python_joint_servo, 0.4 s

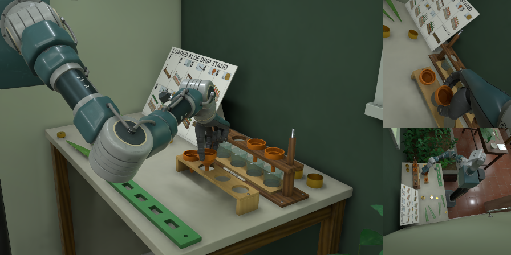R joints 20 56 -32 116 55 -60 4, 478 -184 97, 0 -1 -100, 81 59 -1, 46, tips 15 14 124, 24 75 125, 7 76 125, -10 41 58, -21 40 53. Torso joints 770. Base. Camera -91 -1174 595, 43 83 -35, 89 -46 1
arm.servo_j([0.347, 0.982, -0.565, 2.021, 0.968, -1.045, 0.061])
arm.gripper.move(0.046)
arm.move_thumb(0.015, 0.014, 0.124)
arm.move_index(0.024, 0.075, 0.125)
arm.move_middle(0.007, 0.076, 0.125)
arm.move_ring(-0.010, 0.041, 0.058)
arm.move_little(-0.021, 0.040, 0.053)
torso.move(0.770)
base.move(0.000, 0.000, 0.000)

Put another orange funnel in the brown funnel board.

arm.servo_j([0.545, 0.918, -0.567, 1.984, 1.040, -1.214, 0.066])
arm.gripper.move(0.032)
arm.move_thumb(0.015, 0.026, 0.123)
arm.move_index(0.024, 0.069, 0.124)
arm.move_middle(0.006, 0.071, 0.124)
arm.move_ring(-0.011, 0.042, 0.056)
arm.move_little(-0.021, 0.041, 0.051)
